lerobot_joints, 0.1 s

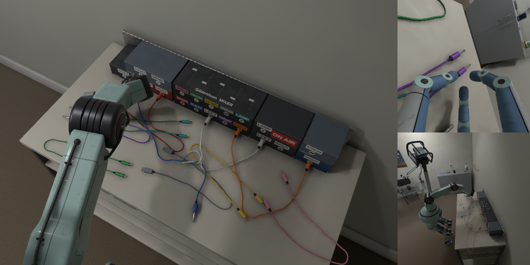R joints -19 63 63 -119 -65 111, 497 406 51, -28 77 -57, 72 56 41, 25, tips 0 -20 147, 18 10 147, -18 10 146. Torso joints 234. Base. Camera 63 -262 1046, 46 24 -86, 48 -88 2
{"j1.pos": -19.0, "j2.pos": 63.3, "j3.pos": 63.2, "j4.pos": -119.1, "j5.pos": -64.6, "j6.pos": 111.1, "grip.pos": 18, "thumb_x.pos": 0.0, "thumb_y.pos": -20.3, "thumb_z.pos": 146.6, "index_x.pos": 17.6, "index_y.pos": 10.2, "index_z.pos": 146.5, "middle_x.pos": -17.9, "middle_y.pos": 10.5, "middle_z.pos": 146.2, "t1.pos": 234.2, "forward.pos": 0.0, "left.pos": 0.0, "turn_left.pos": 0.0}

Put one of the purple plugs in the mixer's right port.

{"j1.pos": -20.5, "j2.pos": 62.2, "j3.pos": 67.9, "j4.pos": -113.7, "j5.pos": -58.7, "j6.pos": 109.6, "grip.pos": 17, "thumb_x.pos": 0.0, "thumb_y.pos": -20.3, "thumb_z.pos": 146.6, "index_x.pos": 17.6, "index_y.pos": 10.0, "index_z.pos": 146.3, "middle_x.pos": -16.9, "middle_y.pos": 10.5, "middle_z.pos": 146.2, "t1.pos": 234.2, "forward.pos": 0.0, "left.pos": -0.2, "turn_left.pos": 0.0}
